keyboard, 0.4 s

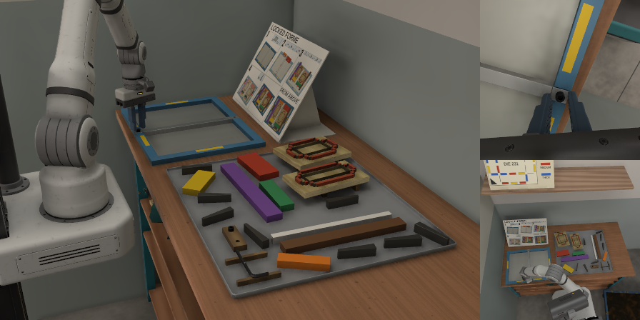R -315 654 1616, -1 100 -1, -72 -1 -69, 21. Base. Camera 692, 0 43 90, 100 1 0

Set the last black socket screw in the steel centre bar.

> d24 r39 s46 q8
